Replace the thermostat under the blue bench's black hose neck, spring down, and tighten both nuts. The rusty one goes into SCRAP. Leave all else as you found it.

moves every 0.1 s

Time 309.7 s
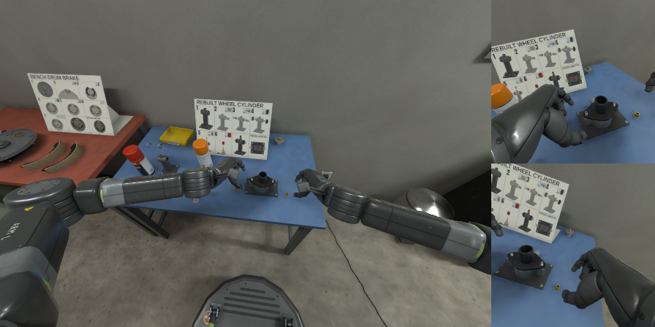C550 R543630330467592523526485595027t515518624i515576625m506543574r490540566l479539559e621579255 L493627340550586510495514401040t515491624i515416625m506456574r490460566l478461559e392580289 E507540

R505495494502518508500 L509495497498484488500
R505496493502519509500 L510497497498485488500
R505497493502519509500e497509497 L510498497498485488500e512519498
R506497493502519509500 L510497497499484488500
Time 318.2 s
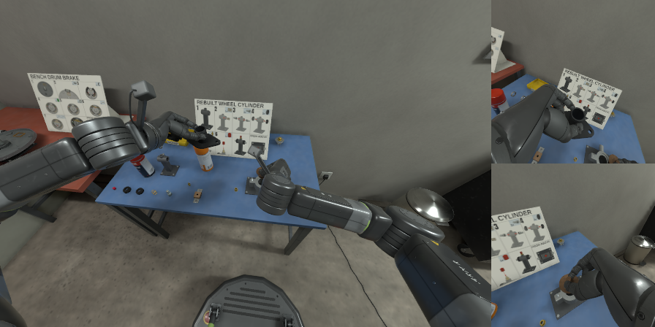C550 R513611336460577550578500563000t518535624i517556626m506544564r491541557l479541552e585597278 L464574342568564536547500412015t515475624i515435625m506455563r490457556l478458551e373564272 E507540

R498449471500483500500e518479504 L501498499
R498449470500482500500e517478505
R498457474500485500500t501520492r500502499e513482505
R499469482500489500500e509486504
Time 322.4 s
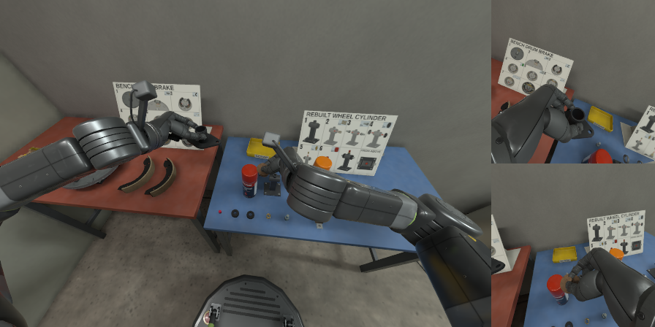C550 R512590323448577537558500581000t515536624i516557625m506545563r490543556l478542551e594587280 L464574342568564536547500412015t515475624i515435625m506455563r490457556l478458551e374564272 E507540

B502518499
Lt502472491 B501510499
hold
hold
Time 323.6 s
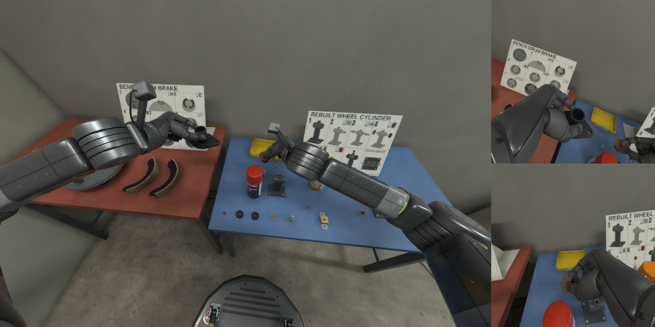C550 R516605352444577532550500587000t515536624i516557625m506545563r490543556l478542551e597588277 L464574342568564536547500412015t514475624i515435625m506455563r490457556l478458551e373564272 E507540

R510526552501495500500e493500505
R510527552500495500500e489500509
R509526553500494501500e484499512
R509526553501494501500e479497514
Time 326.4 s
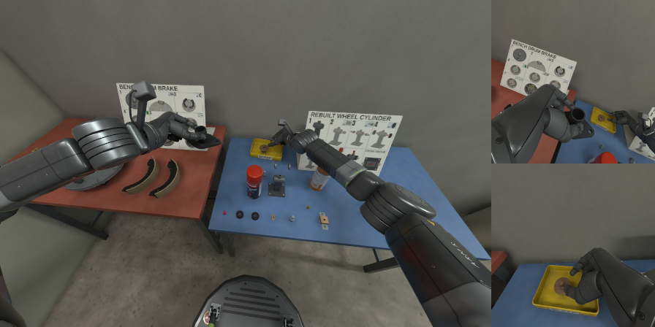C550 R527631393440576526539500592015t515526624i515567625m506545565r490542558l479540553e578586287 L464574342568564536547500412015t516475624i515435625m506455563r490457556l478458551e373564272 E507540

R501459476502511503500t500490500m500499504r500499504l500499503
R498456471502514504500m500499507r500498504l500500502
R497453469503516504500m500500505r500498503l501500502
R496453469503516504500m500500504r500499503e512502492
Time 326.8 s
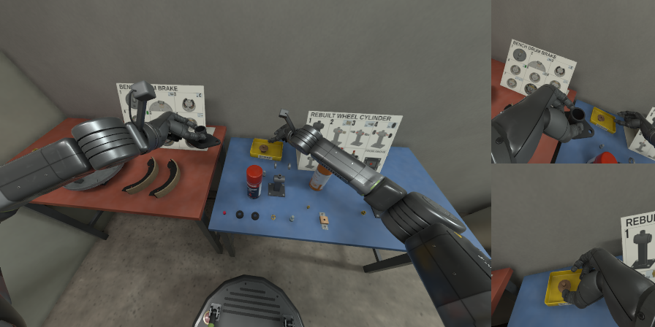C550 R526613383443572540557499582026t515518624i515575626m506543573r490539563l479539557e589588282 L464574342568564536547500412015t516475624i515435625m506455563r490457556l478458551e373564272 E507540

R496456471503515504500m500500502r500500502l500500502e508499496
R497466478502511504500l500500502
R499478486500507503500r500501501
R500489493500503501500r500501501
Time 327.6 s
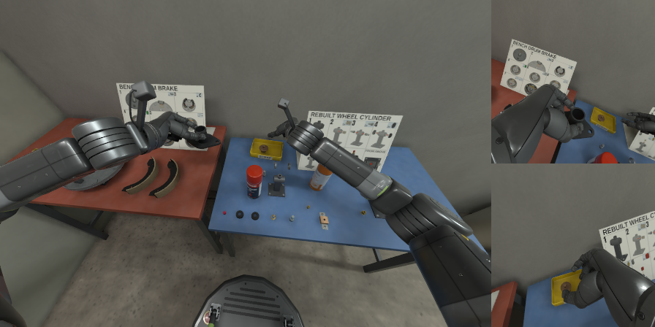C550 R525601375447568550568499573026t515518624i515575626m506543574r490540566l478539559e591587281 L464574342568564536547500412015t516475624i515435625m506455563r490457556l478458551e373564272 E507540

hold
hold
hold
hold
B500497500
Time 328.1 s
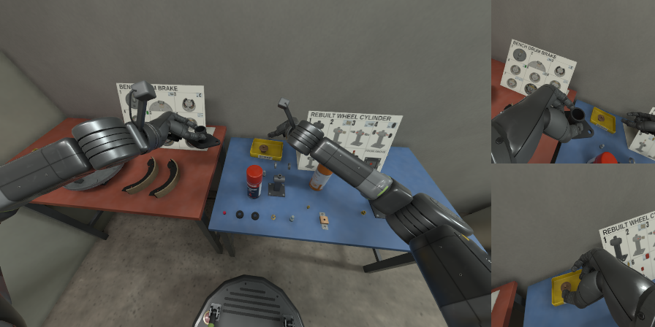C550 R525601375447568550568499573026t515518624i515575626m506543574r490540566l478539559e591587281 L464574342568564536547500412015t515475624i515435625m506455563r490457556l478458551e373564272 E507540

B500489500
B500478501
B499466502
B499455502
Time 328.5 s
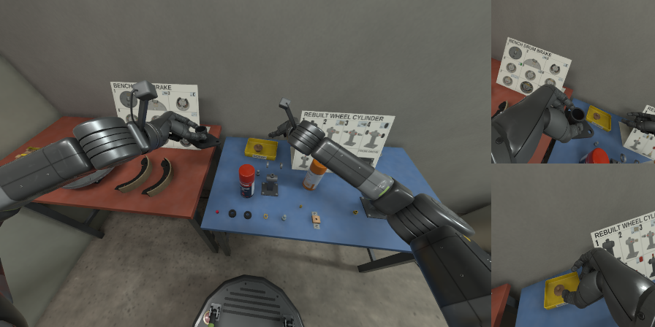C550 R526601375447568550568499573026t515518624i515575626m506543574r490540566l478539559e590587281 L465574342568564536547500412015t515475624i515435625m506455563r490457556l478458551e372564273 E507540

R502498498 B499445502
B500439503
B499436503
B499433503
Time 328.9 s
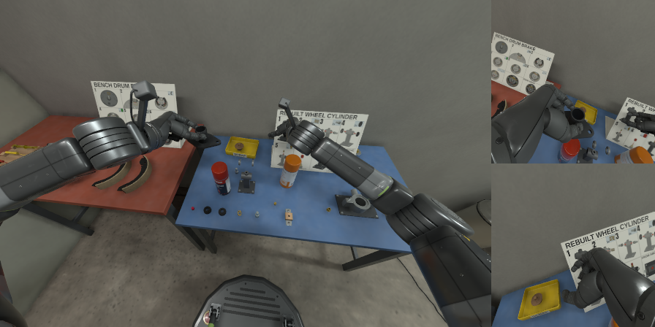C550 R525601375447568550568500573026t515518624i515575626m506543574r490540566l478539559e588587281 L464574342568564536547500412015t515475624i515435625m506455563r490457556l478458551e370564273 E507540

B499433503
B500436503
B499441502
B499448502
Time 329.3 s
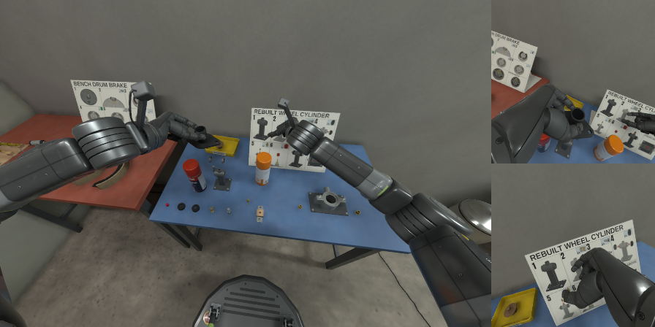C550 R525601375447568550568500573026t515518624i515575626m506543574r490540566l478539559e587587281 L464574342568564536547500412015t515475624i515435625m506455563r490457556l478458551e369564273 E507540

B499456502
B500466502
B500477501
B500490500
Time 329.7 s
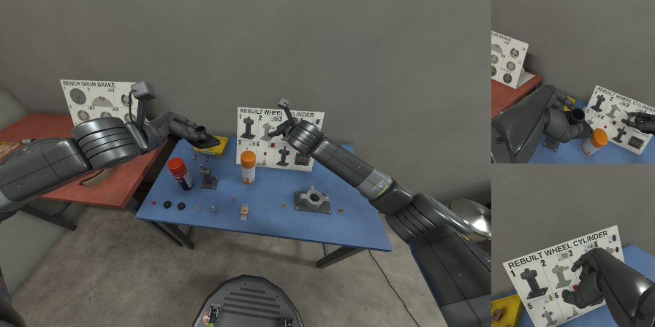C550 R524601375447568550568500573026t515518624i515575626m506543574r490540566l478539559e589587281 L463574342568564536547500412015t515475624i515435625m506455563r490457556l478458551e371564272 E507540

hold
hold
R503498495 B500500500
R511499489
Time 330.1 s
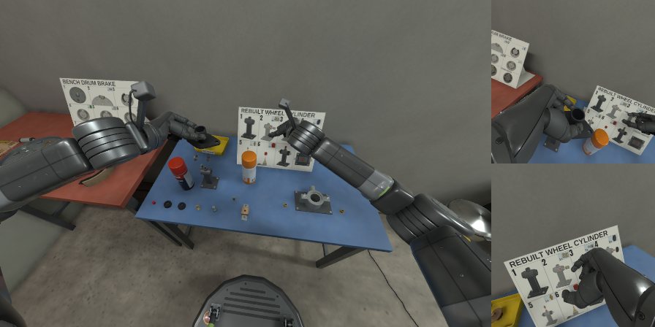C550 R526600374447568550568499573026t515518624i515575626m506543574r490540566l478539559e592587281 L464574342568564536547500412015t515475624i515435625m506455563r490457556l478458551e374564272 E507540

R521499480
R526499473500501501500
R532501472
R536504475500501500500e533499472
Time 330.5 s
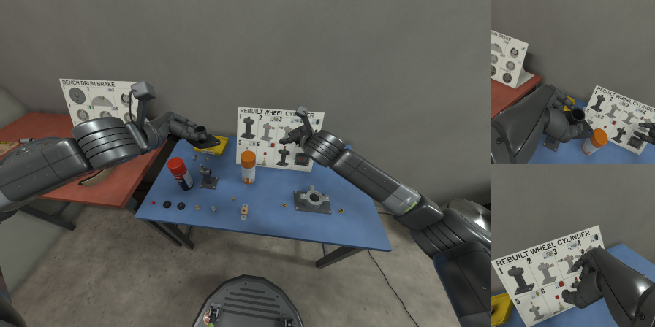C550 R537601364447568551569500572026t515518624i515575626m506543574r490540566l478539559e601589273 L464574342568564536547500412015t515475624i515435625m506455563r490457556l478458551e373564272 E507540

R541509482500501500500e532496471
R544513489500501500500e529496470
R548519497500501500500e526497470
R551523503500501500500e522496473
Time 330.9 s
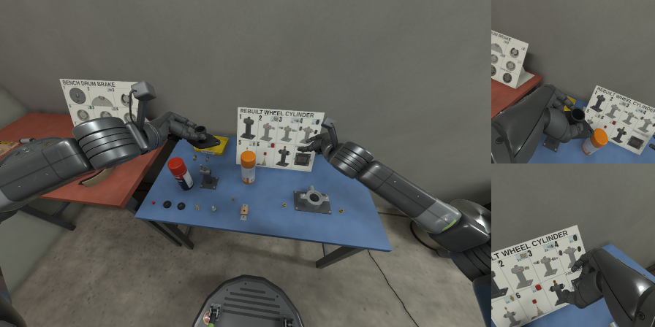C550 R554607361448568552570500571026t515518624i515575626m506543574r490540566l478539559e613588261 L464574342568564536547500412015t515475624i515435625m506455563r490457556l478458551e373564272 E507540

R552527509500502500500e517497478
R550527514e511498484
R547529518501501500500e505500492
R543528522501501501500
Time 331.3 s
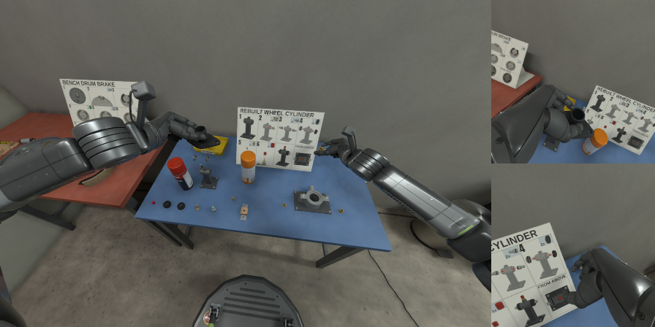C550 R574619368449568553571499570026t515518624i515575626m506543574r490540566l478539559e617587255 L464574342568564536547500412015t515475624i515435625m506455563r490457556l478458551e373564272 E507540

R540530527500502500500
R537529531500502500500
R534529534
R532528534501502500500
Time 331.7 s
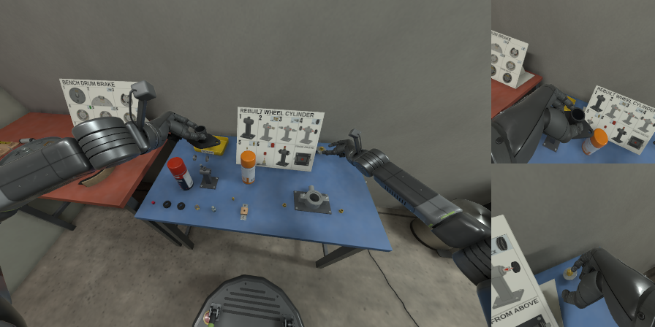C550 R589632380449567553572500569026t515518624i515575626m506543574r490540566l478539559e613588260 L464574342568564536547500412015t515475624i515435625m506455563r490457556l478458551e373564272 E507540

R524521527
R515514519
R507505510
hold
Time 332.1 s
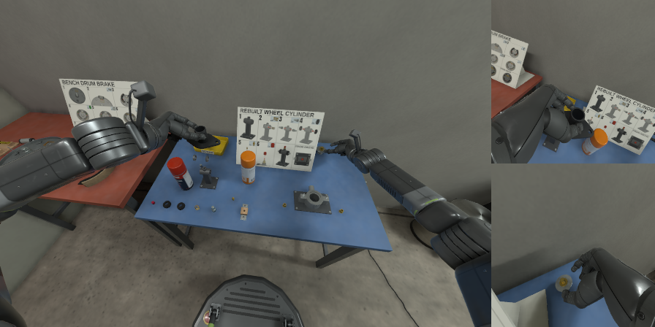C550 R595637387449567555573500568026t515518624i515575626m506543574r490540566l478539559e607587267 L464574342568564536547500412015t515475624i515435625m506455563r490457556l478458551e373564272 E507540

hold
hold
hold
hold
R498501501t500503500i500497500
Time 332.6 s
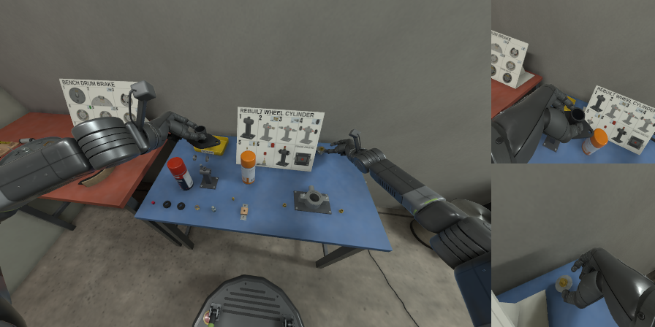C550 R595637387450567555573500568026t515518624i515575626m506543574r490540566l478539559e607588268 L464574342568564536547500412015t515475624i515435625m506455563r490457556l478458551e373564272 E507540

R497503503t500505500i500495500
R495506506t500505500i500494500
R493508508t500504500i500494500
R492509508t500504500i500494500
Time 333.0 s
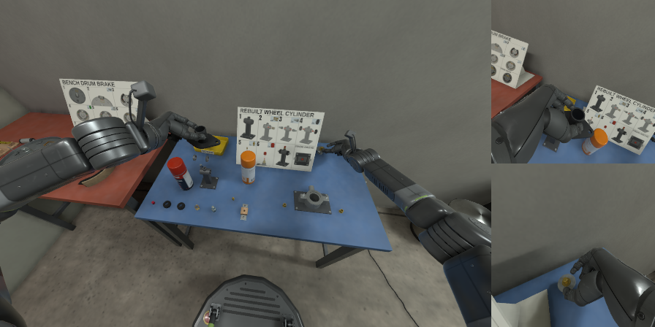C550 R592640390450567555573500568017t515524624i516568626m506543574r490540566l478539559e604588270 L464574342568564536547500412015t515475624i515435625m506455563r490457556l478458551e373564272 E507540

R493508508t500504500i500494500
R495506506t500504500i500494500
R496504504t500504500i500494500e492498508
Rt499505500i500494500
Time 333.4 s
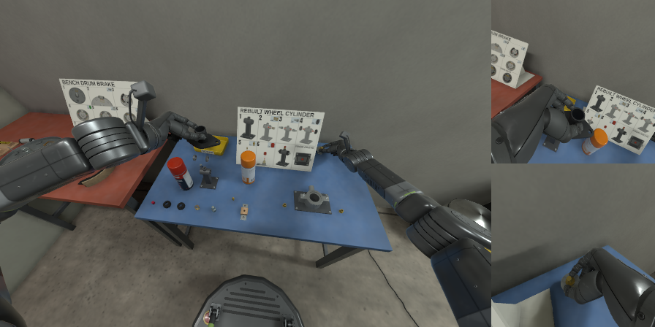C550 R591643392450567554573500568010t515528624i516562626m506543574r490540566l478539559e599589274 L464574342568564536547500412015t515475624i515435625m506455563r490457556l478458551e373564272 E507540

R500499500t499505500i500493500
Rt500505500i501493500
Rt500505500i501493499
Rt500502500i500496499
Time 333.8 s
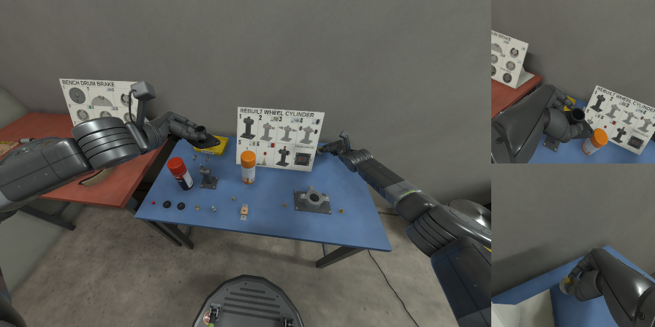C550 R591643393450567555573500568002t515532625i516555626m506543574r490540566l478539559e599588274 L464574342568564536547500412015t515475624i515435625m506455563r490457556l478458551e373564272 E507540

Rt501509497i502490496m500500499r500500499l501500499
Rt502517494i503483493m500500497r500500497l501500497
Rt502521492i504479491
Ri504480491m500500497r500500497l501500497
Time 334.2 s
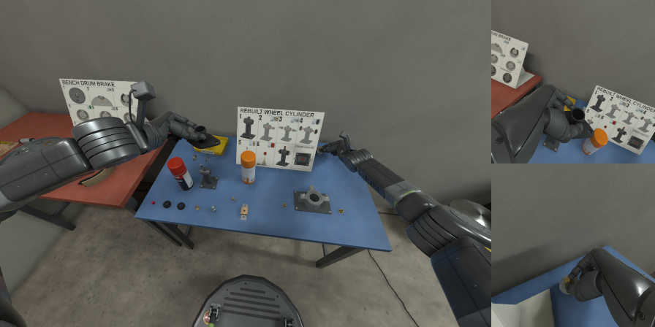C550 R591643393450567555573500568000t515534624i516554626m506543571r490540563l479539557e599588274 L464574342568564536547500412015t515475624i515435625m506455563r490457556l478458551e373564272 E507540

Ri504479491m500500497r500500497
Rm500500497l500500498
R500496499m500500497r500500497l500500498
R500491499
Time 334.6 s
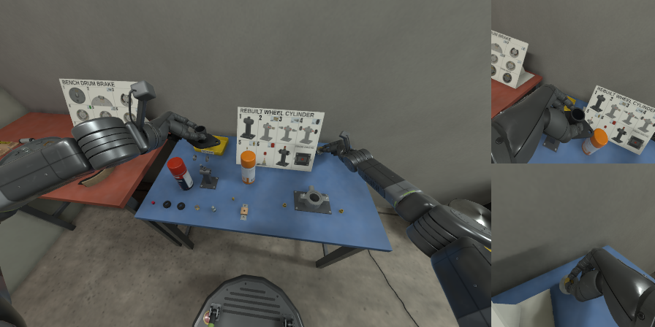C550 R591643393450567555573500568000t515534624i516553626m506543568r491540560l479539554e599588274 L464574342568564536547500412015t515475624i515435625m506455563r490457556l478458551e373564272 E507540

R500482499t502517494i503482493m500500497r500501497l500501498
R500473499t501511497i502488496m500500497l500501498
R499470499t502510497i500489496m500500497r499501498
R500474499t504512496i499486494m500501498r499501499l500501499
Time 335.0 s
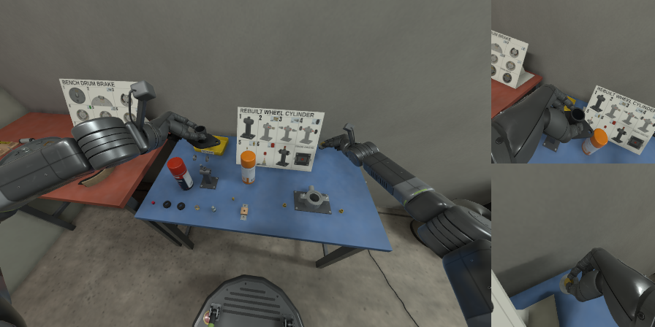C550 R590633393450567555573500568000t513534624i517554626m506544564r490541557l479540552e603586273 L464574342568564536547500412015t515475624i515435625m506455563r490457556l478458551e373564272 E507540

R499483499t505514496i502485494l500501499
Rt504517494i502483493m500501499r500501499
Rt503519493i502482492r500501499l500501499
Rt503521492i504480491r500501499
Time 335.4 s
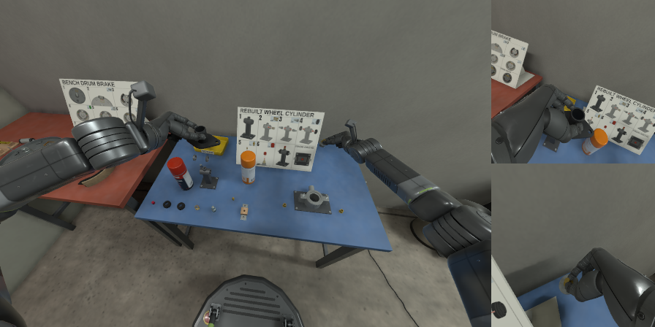C550 R591630393450567555573500568000t515534624i517553626m506545563r490542556l478542551e604585272 L464574342568564536547500412015t515475624i515435625m506455563r490457556l478458551e373564272 E507540

hold
B500499500
B498492500
B495480500
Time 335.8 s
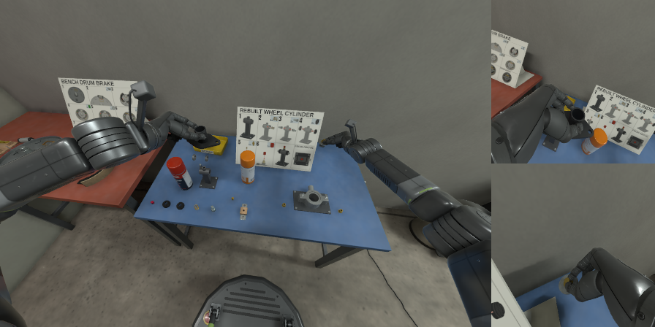C550 R591630392450567555573499568000t515534624i516553626m506545563r490543556l478542551e605585272 L464574342568564536547500412015t515475624i515435625m506455563r490457556l478458551e374564272 E507540

B492466500
B489454499
B487445499
B486441499
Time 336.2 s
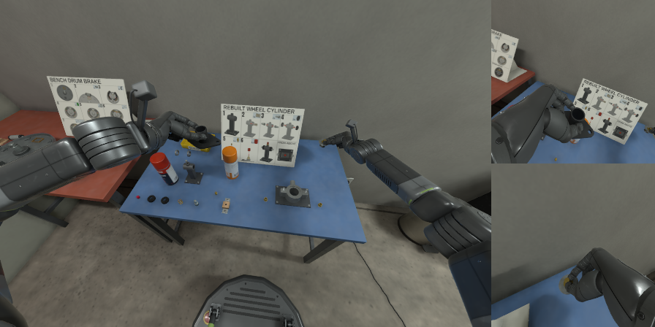C550 R591631392450567555573500568000t515535624i516553626m506545563r490543556l478542551e602585273 L464574341568564536547500411015t515475624i515435625m506455563r490457556l478458551e370564274 E507540

B486441499
B487445499
B489452499
B491461500
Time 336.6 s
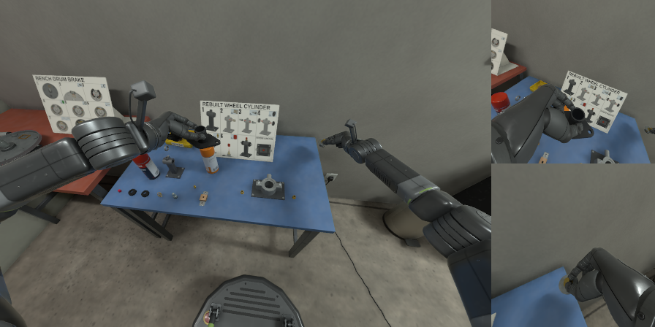C550 R590631393450567555573500568000t515535624i516553626m506545563r490543556l478542551e601585273 L463574342568564536547500412015t515475624i515435625m506455563r490457556l478458551e370564273 E507540

B494475500
B497490500
hold
hold
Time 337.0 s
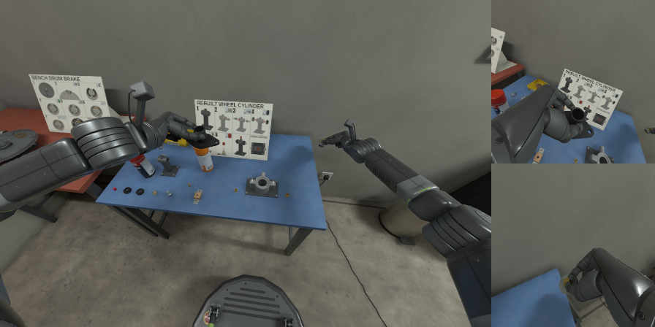C550 R590630393450567554573500568000t515535624i516553626m506545563r490543556l478542551e604585272 L463574342568564536547500412015t515475624i515435625m506455563r490457556l478458551e372564272 E507540

hold
hold
hold
hold
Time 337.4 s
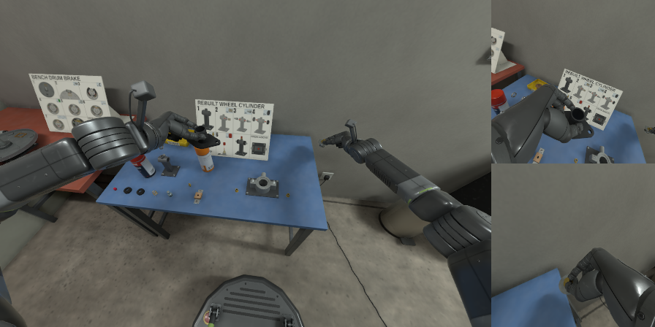C550 R590631393450567555573500568000t515535624i516553626m506545563r490543556l478542551e604585272 L464574342568564536547500412015t515475624i515435625m506455563r490457556l478458551e373564272 E507540

hold
hold
R494499495500501500500 L501505499
R486499490500502500500 L502512499
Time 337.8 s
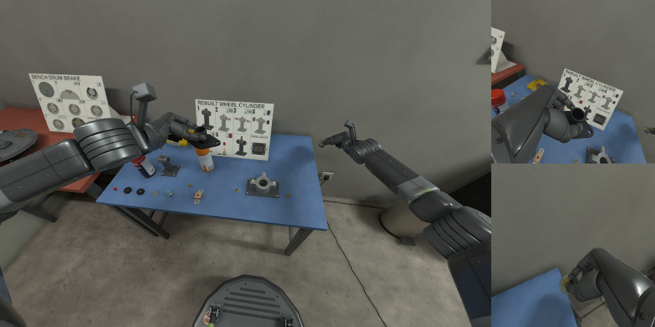C550 R589631392450567555574500567000t515535624i516553626m506545563r490543556l478542551e605585272 L464575342568564536547500412015t515475624i515435625m506455563r490457556l478458551e373564272 E507540

R473499481500503500500 L504525498
R462498474500505500500 L505535499
R453498468500506500500 L506544499
R450497466500507500500e495522486 L506545499
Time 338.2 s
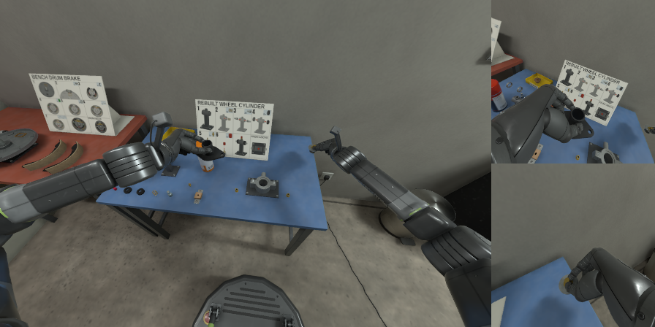C550 R574630381454567558578500562000t515535624i516553626m506545563r490543556l478542551e605593265 L466590342568564536547500412015t515475624i515435625m506455563r490457556l478458551e373570271 E507540

R448497465500507500500e492520490 L506547499
R448498465501507501500e488520493 L505546499
R448499465500506501500 L506546499
R448499465500506500500 L506543499e507519498
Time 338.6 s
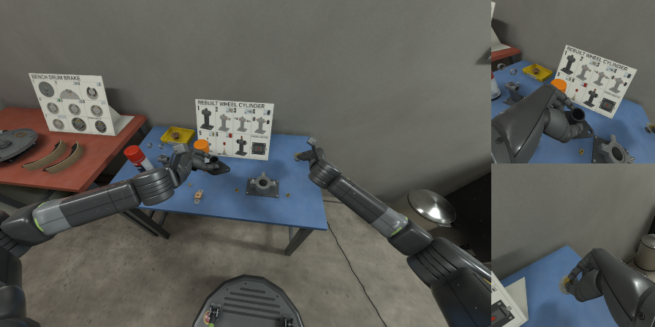C550 R554630368460567563584500554000t515535624i516553626m506545563r490543556l478542551e601601262 L468609342568564536547500412015t515475624i515435625m506455563r490457556l478458551e376579270 E507540

R448499466500506500500 L505534499
R447500465500506500500 L503523499
R447500465499506500500e466519504 L502510499
R447499465499506500500e463518506 L501503499
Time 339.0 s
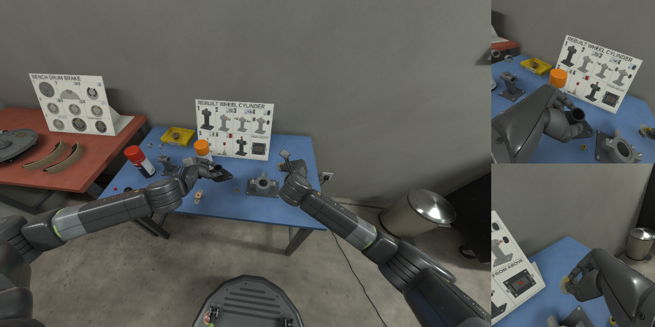C550 R533630354466567566589500546000t515535624i516553626m506545563r490543556l478542551e590610262 L470618342568564536547500412015t515475624i515435625m506455563r490457556l478458551e378584269 E507540

R449499466500507500500e460517505
R453500468500506500500e460516503
R462498475500505500500e466511502
R475499483500503500500e477506501
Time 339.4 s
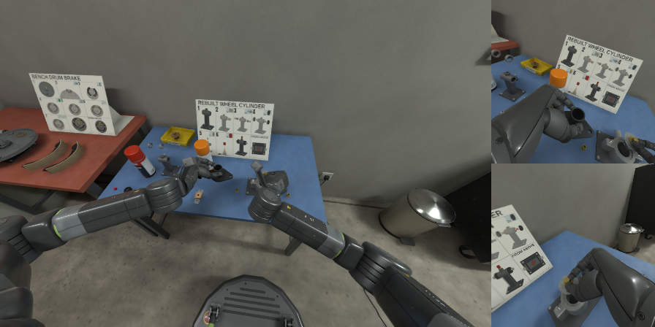C550 R518629344471567568592500540000t515535624i516553626m506545563r490543556l478542551e575616263 L470618342568564536547500412015t515475624i515435625m506455563r490457556l478458551e378584269 E507540

R488499491
hold
hold
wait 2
R502500499
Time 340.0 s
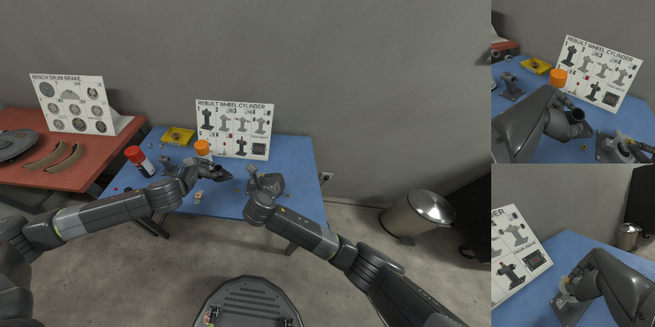C550 R514630342472567569592500539000t515535624i516553626m506545563r490543556l478542551e572617264 L470618342568564536547500412015t515475624i515435625m506455563r490457556l478458551e378584269 E507540

R504502498
R505507498
R505510498501500500500
R503513498t504520493i503481492
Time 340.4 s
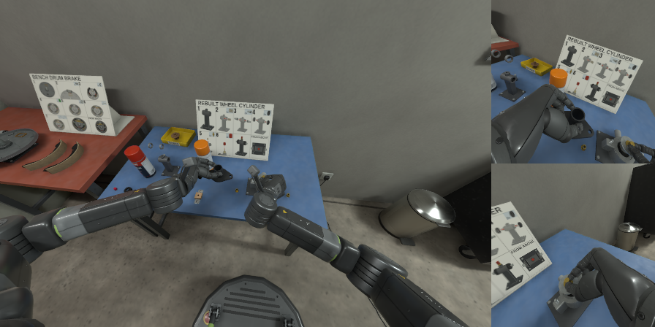C550 R516632342472567569592499539000t515535624i516553626m506545563r490543556l478542551e573617262 L470618342568564536547500412015t515475624i515435625m506455563r490457556l478458551e378584269 E507540

R502514499
R501513499
R501510499i501479490 Lt504472491
R501506499
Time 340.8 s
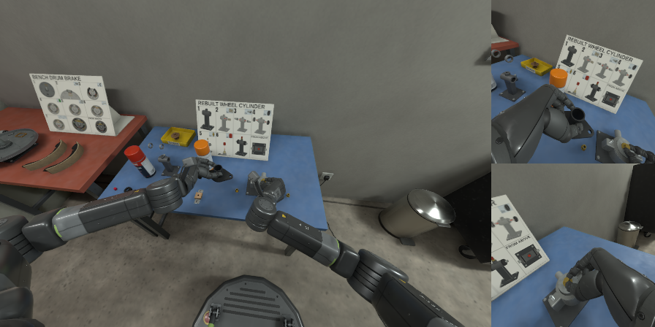C550 R516638342472566569592499539000t515536624i519553626m506545563r490543556l478542551e573619260 L470618342568564536547500412015t515475624i515435625m506455563r490457556l478458551e378584269 E507540

R501503499
Rt506519493i504481492
hold
hold
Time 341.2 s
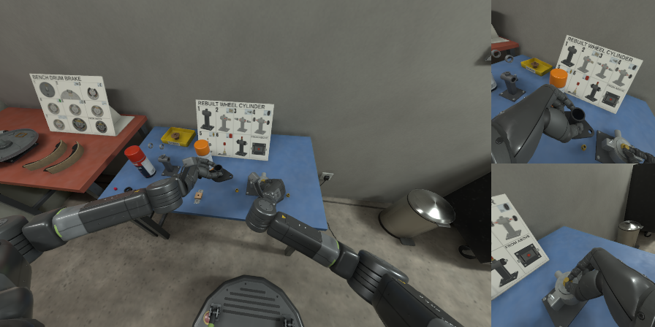C550 R516638342472566569592499539000t515535624i516553626m506545563r490543556l478542551e573619260 L470618342568564536547500412015t516475624i515435625m506455563r490457556l478458551e378584269 E507540

R500501498
R500501497
hold
hold
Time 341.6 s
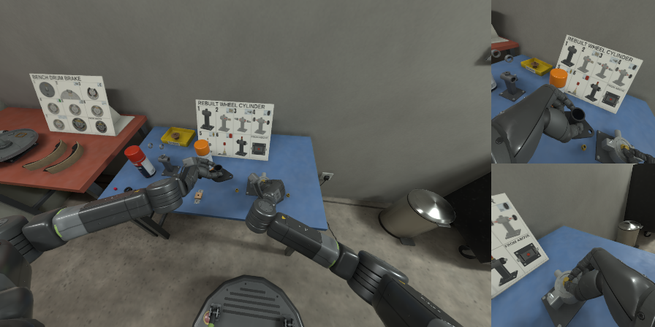C550 R516639341472566569592499539000t517535624i516553626m506545563r490543556l478542551e573619259 L470618342568564536547500412015t516475624i515435625m506455563r490457556l478458551e378584269 E507540

hold
Rt502515495i503486494
Rt501505498i501495498
Rt500499500i500501500
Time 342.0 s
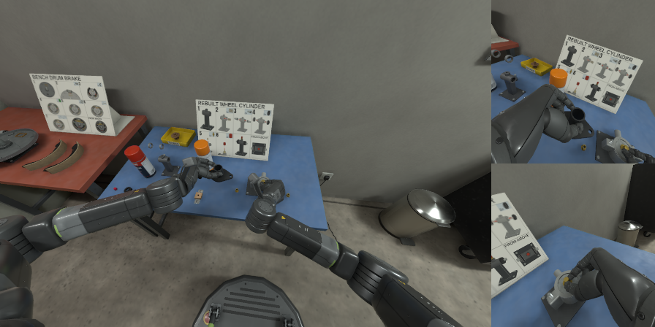C550 R516639341472566569592499539000t517534624i517553626m506545563r490543556l478542551e573619259 L470618342568564536547500412015t516475624i515435625m506455563r490457556l478458551e378584269 E507540

R501498499t500499500i499501500
R501496498t500499500i499501500e503498503
R502493496t500498500i499502500 L501499499
R504488492t500495500i499507500m500500502r500499502l500499501 L506499499
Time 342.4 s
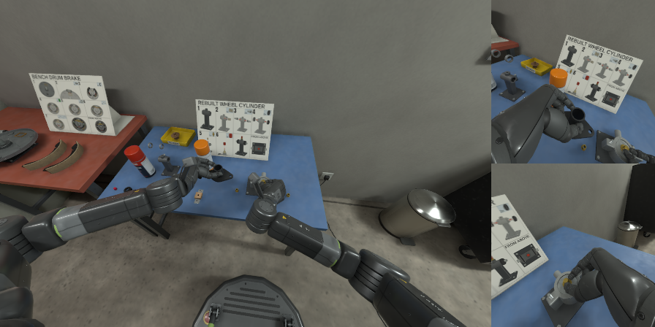C550 R516638340472566569592499539003t517532624i516555626m506545563r490543556l478542551e574618260 L470618342568564536547500412015t516475624i515435625m506455563r490457556l478458551e378584269 E507540

R506485488500499500500t499490500i499513500r500497503 L514500500
R510484488499496498500t499486500i499517500m500499506r500499505l501498505 L526503500500499500500
R512486491499492496500t499488500i500514500m500499504r500499504l501499503 L537505501e529524521
R516489494499488494500t499494500m500499507l501499505 L545506501501498500500e537527524
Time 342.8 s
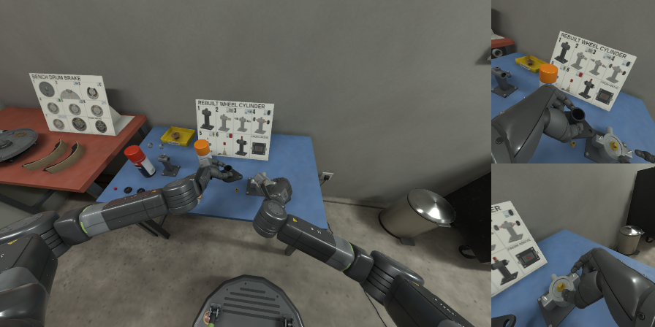C550 R519632336470568567590497543024t516519624i515572626m506544568r490541561l478540555e579617259 L479619342568564536547500412015t516475624i515435625m506455563r490457556l478458551e385590274 E507540

R517492496498485492500t500499500m500500506r500500502l500499504 L547506502501498500500e542527523
R518493497497484491500t500501500r500500502l500499504 L547507501501498500500e544525519
R518494498497483491500r500500502l500500502 L545507501500498500500e544522517
R519494498497483491500r500500502 L542507500e541519514
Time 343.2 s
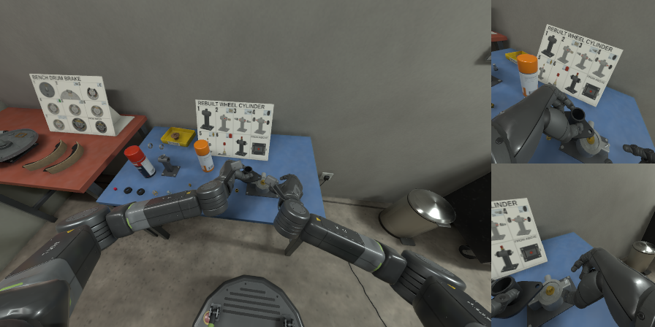C550 R527630335464575556576488564027t515518624i515575626m506544574r490540564l478539559e593611257 L499623343567564539550500413015t516475624i515435625m506455563r490457556l478458551e402600283 E507540

R518495498498483490500r500500502 L536507500501498500500e536516510
R518494498498483490500r500500502 L529507499501499500500e529512507
R518494498497482491500 L523506498e522508504
R518494498497482491500 L515505498
